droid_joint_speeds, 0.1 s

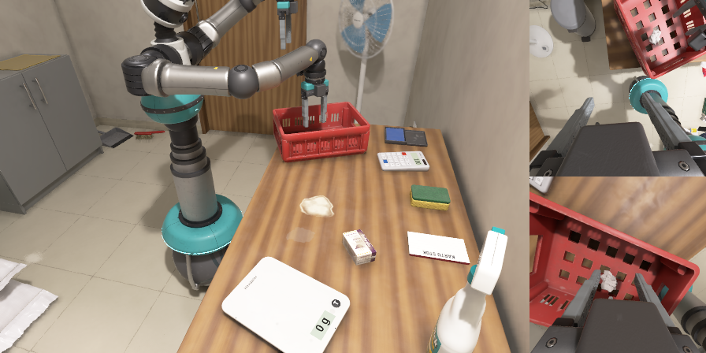R joints 86 1 -79 60 79 -98 107, 482 49 117, 2 -3 -100, -76 -65 0, 57. L joints 133 60 -101 103 117 -111 45, 340 262 321, 1 0 -100, 0 -100 0, 80. Torso joints 129. Camera 625 -997 621, -25 78 -57, 96 27 -5

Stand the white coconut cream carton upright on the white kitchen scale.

[0.29, 0.28, -0.05, 0.12, 0.01, -0.22, -0.26, 0.25, 0.00, -0.01, 0.01, -0.01, 0.00, 0.00, 0.00, 0.00, -0.001]
